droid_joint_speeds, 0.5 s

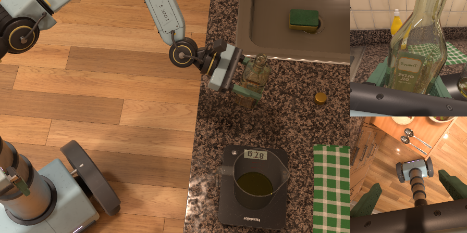R joints 136 4 -108 66 -43 98 -122, 421 3 422, 0 0 -100, 0 -100 0, 110. L joints 12 105 -49 108 -20 -45 122, 434 658 174, 83 52 -21, 49 -85 -19, 61. Torso joints 350. Camera 860 122 1314, -38 24 -89, 61 79 -5

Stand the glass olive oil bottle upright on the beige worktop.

[0.00, 0.00, 0.00, 0.00, 0.00, 0.00, 0.00, 0.00, 0.12, -0.10, -0.29, -0.13, -0.48, -0.08, 0.67, 0.53, 0.000]
